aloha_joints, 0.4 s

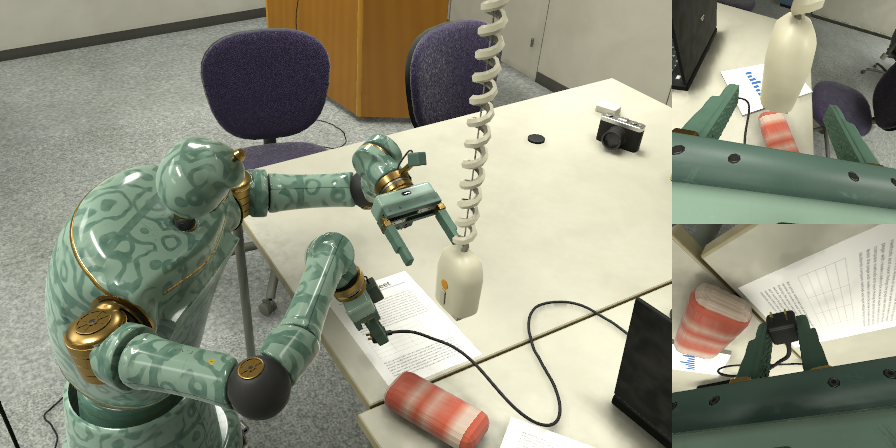R joints 125 14 -84 106 -138 106 27, 580 30 832, 42 14 -89, -51 86 -11, 27. L joints 109 29 -43 107 -140 85 1, 665 39 1046, 66 -66 -36, -70 -71 1, 90. Torso joints 62. Camera 802 -893 1768, -26 77 -58, 95 31 0
[1.906, 0.502, -0.756, 1.870, -2.444, 1.485, 0.024, 0.82, 2.189, 0.237, -1.474, 1.855, -2.415, 1.856, 0.477, 0.24, 0.062]

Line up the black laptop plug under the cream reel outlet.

[1.906, 0.502, -0.757, 1.870, -2.444, 1.485, 0.025, 0.82, 2.232, 0.291, -1.495, 1.882, -2.361, 1.698, 0.103, 0.00, 0.062]
